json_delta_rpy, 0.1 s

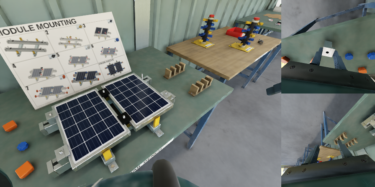R 439 -351 262, 51 0 -86, -2 100 -1, 60. L 83 683 54, 8 -28 -96, 96 29 -1, 35. Base. Head 8 43. Camera 111 12 507, 72 11 -68, 15 -99 0

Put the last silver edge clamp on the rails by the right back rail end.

{"left": {"position": {"x": -0.1, "y": 2.1, "z": 11.7}, "grip": 0.00}}
